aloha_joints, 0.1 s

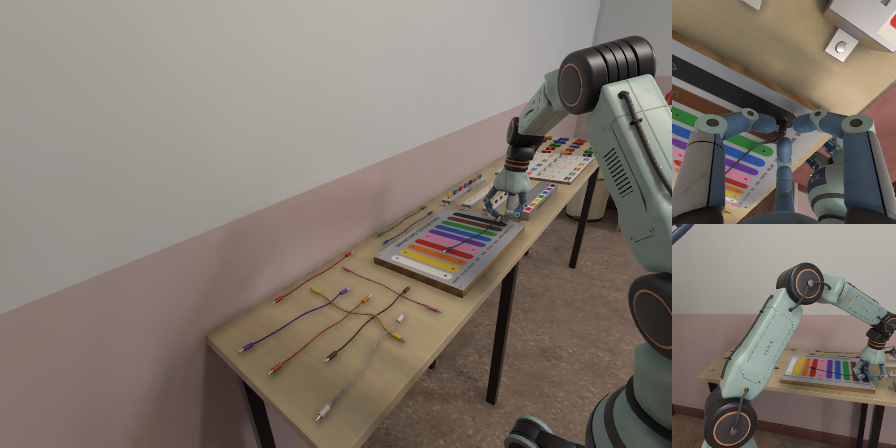R joints 51 25 88 20 62 123, 362 -384 39, 8 10 -99, -100 7 -7, 22, tips 0 -19 133, 16 10 133, -16 10 133. Torso joints 87. Base. Camera 53 584 495, 66 -62 -42, -72 -69 -9
[0.893, 0.443, 1.539, 0.346, 1.074, 2.147, 0.15, 0.000, -0.019, 0.133, 0.016, 0.010, 0.133, -0.016, 0.010, 0.133, 0.087, 0.000, 0.000, 0.000]

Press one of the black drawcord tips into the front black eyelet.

[0.834, 0.423, 1.545, 0.200, 1.037, 2.192, 0.15, 0.000, -0.019, 0.133, 0.016, 0.009, 0.133, -0.016, 0.009, 0.133, 0.087, 0.000, 0.000, 0.000]
